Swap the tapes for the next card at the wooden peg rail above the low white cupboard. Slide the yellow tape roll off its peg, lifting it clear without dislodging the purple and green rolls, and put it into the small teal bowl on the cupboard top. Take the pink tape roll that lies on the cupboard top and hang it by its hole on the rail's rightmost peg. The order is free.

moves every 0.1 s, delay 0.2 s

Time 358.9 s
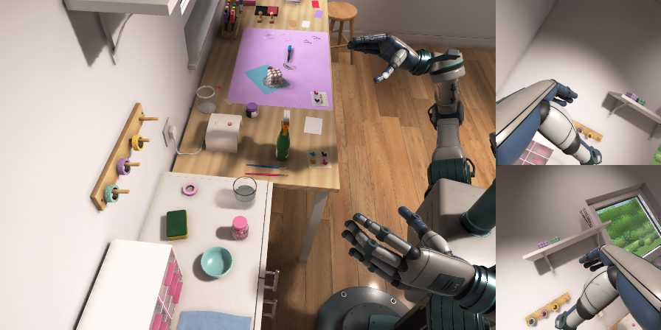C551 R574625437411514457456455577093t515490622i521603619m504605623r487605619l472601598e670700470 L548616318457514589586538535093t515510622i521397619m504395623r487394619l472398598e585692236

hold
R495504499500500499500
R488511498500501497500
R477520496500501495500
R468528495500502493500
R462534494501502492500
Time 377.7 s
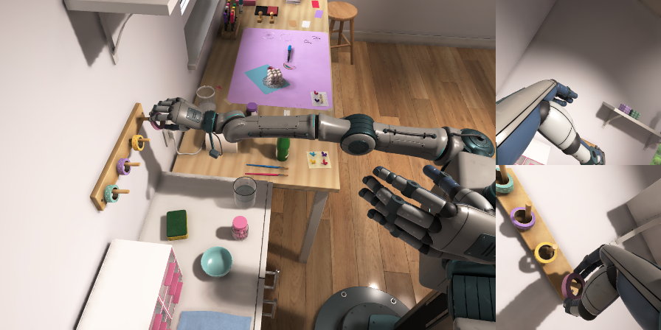C551 R435673434416545532448417481044t514515622i521573623m504574623r488566620l472568608e573668414 L548589318457514589586538535093t515510622i521397619m504395623r487394619l472398598e584666236

Rt500504499i500497499m500496499
Rt500502500i500499500m500498500
Rt500499500i500501500m500501500r500501500l500501500
Rt500498500i500502500m500503500r500503500l500503500
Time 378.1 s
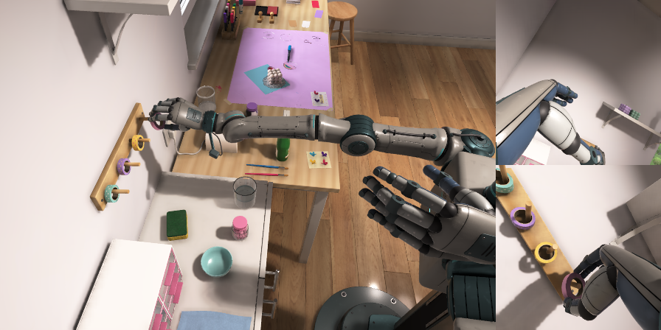C551 R435673434416545532448417481044t514515622i521573623m504575623r488566620l472568608e573669414 L548589318457514589586538535093t515510622i521397619m504395623r487394619l472398598e584666236

Rt500496500i500504500m500505500r500505500l500505500
Rt500489499i500514500m500513499r500516500l500517498
Rt500493499i500512500m500511499r500515500
Rt500498500r500514500l501510498
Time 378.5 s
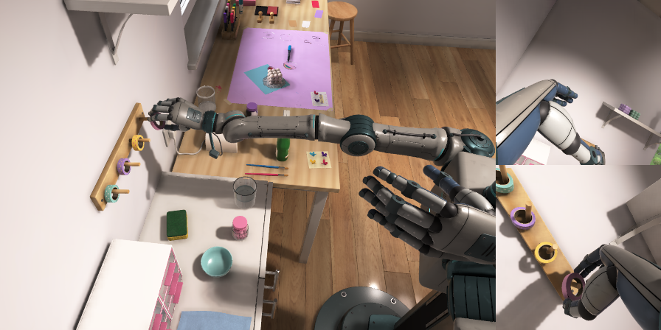C551 R435673434416545532448417481049t514512622i521576623m504578624r488569620l472571608e573669414 L548589318457514589586538535093t515510622i521397619m504395623r487394619l472398598e584666236

Rm500501500r500509499l500507498
R505500504500501500500
R512500505499501499500r500502500
R516500505t501500500e509457502
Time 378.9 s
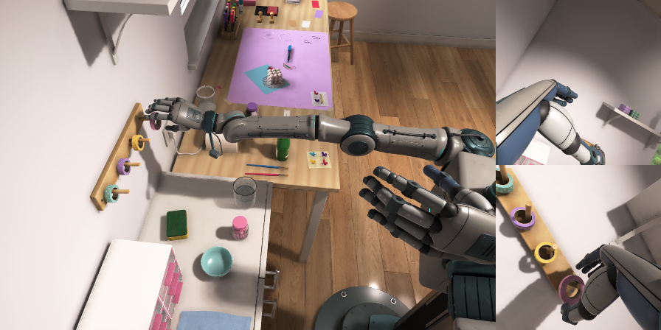C551 R435673434416545532448417481066t514506622i521588623m504588623r488587620l473586605e573669414 L548589318457514589586538535093t515510622i521397619m504395623r487394619l472398598e584666236

R517504505
R513508505
R506512503
R499511501
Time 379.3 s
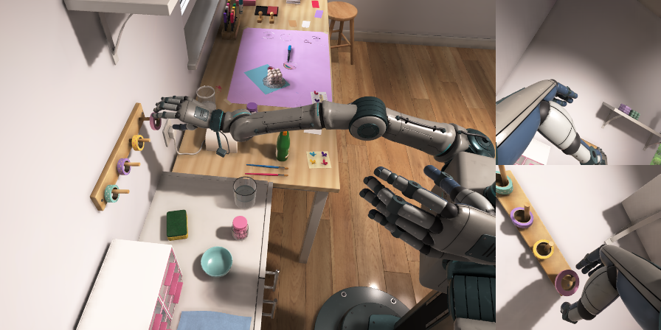C551 R441674436417545532448417482066t515507622i521588623m504588623r488589620l472589604e576652414 L548589317457514589586538535093t515510622i521397619m504395623r487394619l472398598e585666236

R494506500
R490503500
R488502501
R488502501
